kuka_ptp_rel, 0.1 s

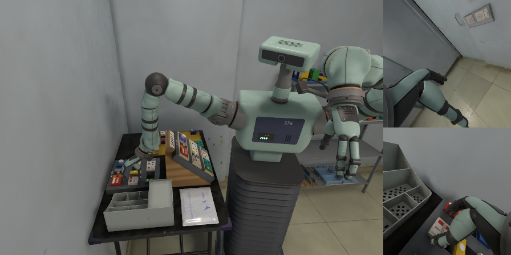R joints -33 131 -51 120 144 44 21, 172 -635 73, 17 4 -99, 25 -97 1, 56, tips 13 4 105, 18 73 105, 3 73 105. L joints 135 40 -83 74 127 -105 97, 534 -7 502, 0 0 -100, -100 0 0, 81, tips 13 10 103, 18 -89 104, 3 -90 105. Torso joints 222. Base. Camera 956 -258 783, -88 -10 -47, -12 99 1

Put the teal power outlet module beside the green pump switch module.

R: PTP_REL {A1 0.78, A2 -0.64, A3 -3.41, A4 -0.95, A5 -6.73, A6 1.49, A7 1.79}
R: GRIP(55.9)
